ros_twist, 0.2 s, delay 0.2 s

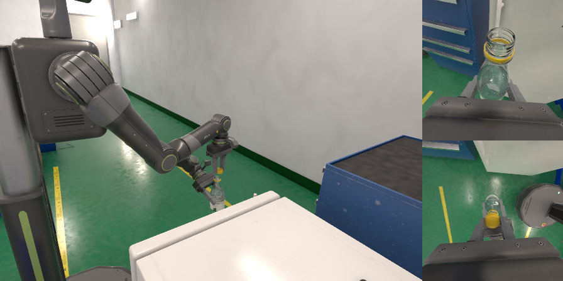R 575 -80 856, 0 0 -100, -97 -24 0, 32. L 577 -85 711, 29 -78 -55, -94 -34 -1, 58. Camera 54 -886 1342, 48 81 -35, 87 -50 4

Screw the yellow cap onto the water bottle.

right_twist: {linear: {x: -0.006, y: -0.008, z: -0.004}, angular: {x: 0.01, y: 0.00, z: 2.05}}
right_gripper: {position: 0.024}
left_twist: {linear: {x: 0.000, y: -0.003, z: 0.006}, angular: {x: 0.09, y: 0.04, z: 0.00}}
left_gripper: {position: 0.055}
